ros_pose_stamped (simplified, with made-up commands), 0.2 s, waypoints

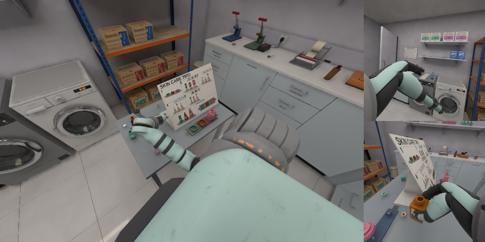R 426 -300 131, 59 -22 -78, -35 -94 0, 31, tips 15 17 104, 19 61 105, 6 60 105. L 285 454 470, 65 -61 -46, -76 -51 -40, 81, tips 13 10 103, 18 -89 104, 3 -89 105. Base. Head -49 51. Camera 45 -55 656, 41 -47 -78, -75 -66 1
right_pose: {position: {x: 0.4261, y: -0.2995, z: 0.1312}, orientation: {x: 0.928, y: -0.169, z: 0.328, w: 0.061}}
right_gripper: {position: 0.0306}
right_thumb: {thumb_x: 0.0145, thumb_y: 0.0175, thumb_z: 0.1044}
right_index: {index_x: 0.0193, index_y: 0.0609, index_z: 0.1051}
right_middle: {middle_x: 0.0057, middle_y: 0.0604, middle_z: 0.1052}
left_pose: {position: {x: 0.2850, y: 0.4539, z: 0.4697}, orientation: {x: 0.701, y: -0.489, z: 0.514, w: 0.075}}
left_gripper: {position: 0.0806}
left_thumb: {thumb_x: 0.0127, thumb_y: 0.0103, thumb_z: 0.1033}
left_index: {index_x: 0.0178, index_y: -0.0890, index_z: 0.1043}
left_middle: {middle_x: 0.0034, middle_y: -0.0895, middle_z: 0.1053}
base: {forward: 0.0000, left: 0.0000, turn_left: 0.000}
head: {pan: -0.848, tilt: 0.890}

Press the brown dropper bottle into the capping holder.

right_pose: {position: {x: 0.3753, y: -0.3176, z: 0.1212}, orientation: {x: 0.929, y: -0.168, z: 0.325, w: 0.062}}
right_gripper: {position: 0.0160}
right_thumb: {thumb_x: 0.0153, thumb_y: 0.0334, thumb_z: 0.1006}
right_index: {index_x: 0.0185, index_y: 0.0531, index_z: 0.1034}
right_middle: {middle_x: 0.0054, middle_y: 0.0532, middle_z: 0.1030}
left_pose: {position: {x: 0.2849, y: 0.4534, z: 0.4696}, orientation: {x: 0.701, y: -0.490, z: 0.513, w: 0.072}}
base: {forward: -0.0002, left: 0.0008, turn_left: 0.001}
head: {pan: -0.847, tilt: 0.891}
